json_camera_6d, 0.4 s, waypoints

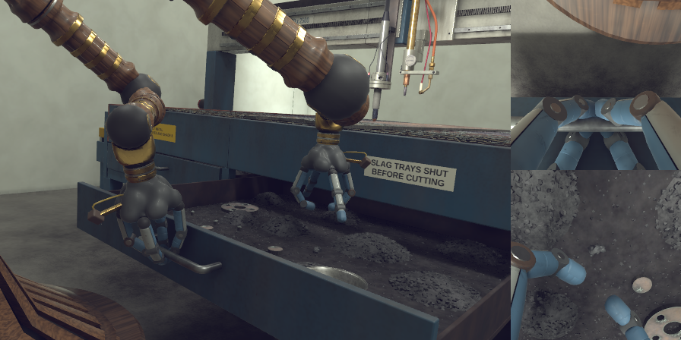R 179 108 1181, -7 99 15, -98 -4 -18, 38, tips 0 -28 163, 146 0 157, 0 29 163, -144 0 160. L -195 180 909, 14 92 36, -99 14 3, 1, tips 0 10 175, 7 -2 176, -2 -11 177, -11 -1 177. Camera 386, 7 -99 -15
{"right": {"position": [0.179, 0.108, 1.181], "rotation": [0.175, 0.159, -0.972, -0.982, -0.042, -0.183], "gripper": 0.038, "thumb": [0.000, -0.028, 0.163], "index": [0.146, 0.000, 0.157], "middle": [0.000, 0.029, 0.163], "ring": [-0.144, 0.000, 0.160]}, "left": {"position": [-0.195, 0.180, 0.909], "rotation": [0.025, 0.356, -0.934, -0.990, 0.138, 0.026], "gripper": 0.001, "thumb": [0.000, 0.010, 0.175], "index": [0.007, -0.002, 0.176], "middle": [-0.002, -0.011, 0.177], "ring": [-0.011, -0.001, 0.177]}}

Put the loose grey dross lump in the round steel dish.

{"right": {"position": [0.176, 0.126, 1.183], "rotation": [0.173, 0.161, -0.972, -0.983, -0.040, -0.181], "gripper": 0.038, "thumb": [0.000, -0.028, 0.163], "index": [0.146, 0.000, 0.157], "middle": [0.000, 0.029, 0.163], "ring": [-0.147, 0.000, 0.156]}, "left": {"position": [-0.198, 0.176, 0.903], "rotation": [0.023, 0.353, -0.935, -0.990, 0.137, 0.028], "gripper": 0.000, "thumb": [0.000, -0.013, 0.158], "index": [-0.029, 0.000, 0.144], "middle": [0.000, 0.029, 0.144], "ring": [0.028, 0.000, 0.143]}}
